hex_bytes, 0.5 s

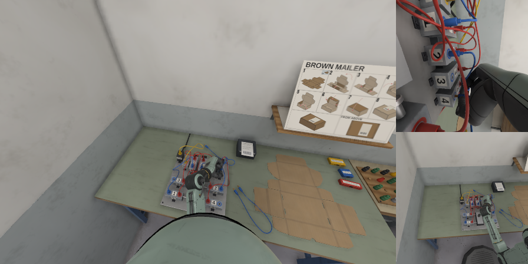R 142 761 423, 75 66 9, -1 -12 99, 0, tips 20 41 129, 25 66 132, 8 54 77, -14 51 68. Base. Head 7 46. Camera 835, 0 72 70, 100 0 0

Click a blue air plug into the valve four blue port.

83D7FB823800800800FF580C8277E68077D87DD8008007F180080D7F1800800800800800
